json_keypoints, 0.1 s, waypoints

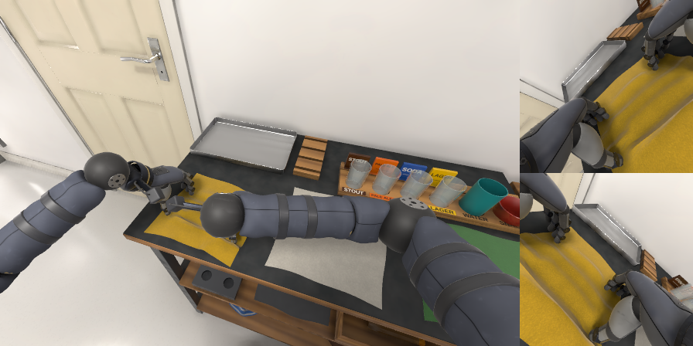R 438 100 14, 1 0 -100, 100 -10 1, 78, tips 15 -1 125, 20 89 126, 4 96 125, -13 93 122, -27 90 109. L 490 277 15, 1 0 -100, -90 43 -1, 69, tips 15 -3 125, 20 -85 126, 4 -88 125, -13 -87 122, -28 -89 109. Base. Head 7 46. Camera 127 9 522, 69 8 -71, 12 -99 0
{"right": {"points": [437.0, 99.1, 134.5, 389.4, 104.4, 14.0, 487.2, 94.8, 15.0], "thumb": [14.9, -0.7, 125.0], "index": [20.5, 89.1, 126.4], "middle": [4.2, 96.1, 125.1], "ring": [-12.7, 92.7, 121.9], "little": [-27.1, 89.9, 108.9]}, "left": {"points": [489.1, 276.6, 135.0, 450.6, 295.8, 14.6, 530.3, 257.3, 15.5], "thumb": [14.8, -2.9, 125.3], "index": [20.4, -84.9, 126.4], "middle": [3.9, -88.0, 125.4], "ring": [-12.5, -87.1, 121.8], "little": [-27.6, -88.6, 108.9]}, "base": [0.0, 0.0, 0.000], "head": [0.121, 0.799]}

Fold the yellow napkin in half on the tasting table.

{"right": {"points": [440.6, 98.7, 131.5, 399.6, 102.6, 11.3, 482.8, 94.2, 11.7], "thumb": [15.7, 9.6, 125.2], "index": [20.4, 89.6, 126.4], "middle": [4.2, 94.2, 125.1], "ring": [-12.7, 93.5, 121.9], "little": [-28.1, 94.9, 106.9]}, "left": {"points": [492.9, 277.0, 131.9, 455.0, 294.0, 11.5, 532.3, 257.9, 12.3], "thumb": [14.8, -6.8, 125.2], "index": [21.4, -89.1, 125.4], "middle": [3.9, -90.0, 125.4], "ring": [-12.5, -88.5, 121.8], "little": [-27.6, -90.4, 108.8]}, "head": [0.117, 0.799]}
